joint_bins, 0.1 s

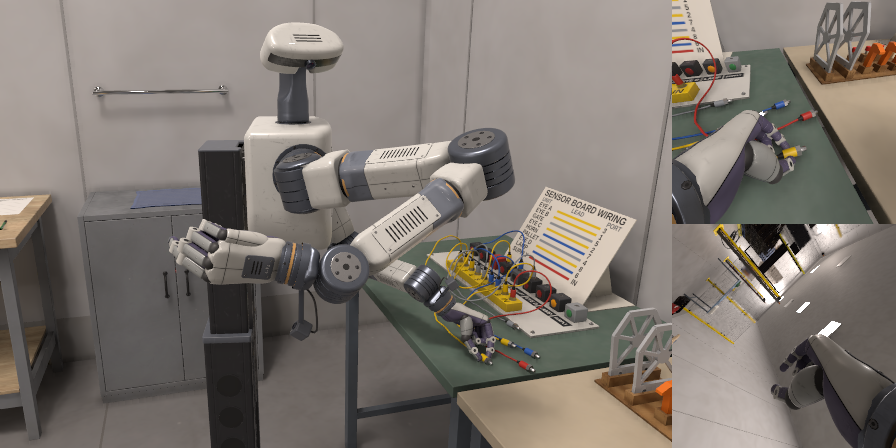R joints 104 26 103 125 -48 47 -135, -99 -524 453, -76 60 25, -60 -79 8, 12, tips 15 28 125, 15 66 125, 6 44 74, -10 40 66, -22 39 59. L joints 21 9 -62 94 -13 -61 100, 493 -103 13, 17 -54 -83, -95 -31 1, 3, tips 16 -34 123, 16 -60 124, 6 -44 67, -10 -40 59, -21 -40 53. Torso joints 816. Base. Camera 58 -1311 710, 6 96 -29, 100 -7 0

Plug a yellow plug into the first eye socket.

128 128 128 128 128 128 128 33 128 128 128 128 128 128 128 128 128 128 128 128 128 128 128 128 128 128 128 128 128 128 0 128 127 128 128 128 128 128 128 128 128 128 128 128 128 128 128 128 128 128
